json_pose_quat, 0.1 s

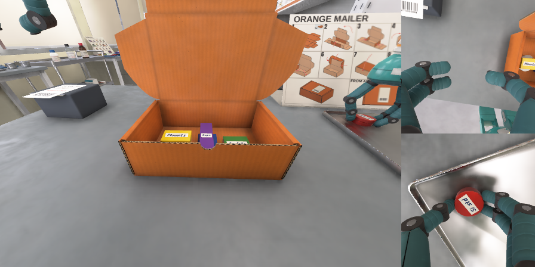R 516 -441 22, 0 -1 -100, -42 -91 1, 35, tips 0 -26 146, 12 27 147, -12 25 147. L 417 247 199, 26 3 -97, 1 -100 -3, 45, tips 0 32 130, 12 -30 130, -12 -30 130. Base. Head 0 34. Camera 196 0 189, 83 0 -57, 0 -100 0
{"right": {"position": [0.516, -0.441, 0.022], "rotation": [0.005, 0.977, -0.214, 0.000], "gripper": 0.035, "thumb": [0.000, -0.026, 0.146], "index": [0.012, 0.027, 0.147], "middle": [-0.012, 0.025, 0.147]}, "left": {"position": [0.417, 0.247, 0.199], "rotation": [0.014, -0.991, -0.002, -0.131], "gripper": 0.045, "thumb": [0.000, 0.032, 0.130], "index": [0.012, -0.030, 0.130], "middle": [-0.012, -0.030, 0.130]}, "base": [0.000, 0.000, 0.000], "head": [-0.001, 0.600]}

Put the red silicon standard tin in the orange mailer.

{"right": {"gripper": 0.019, "thumb": [0.000, -0.011, 0.141], "index": [0.012, 0.014, 0.144], "middle": [-0.012, 0.015, 0.144]}, "left": {"thumb": [0.000, 0.032, 0.129]}, "head": [0.001, 0.599]}
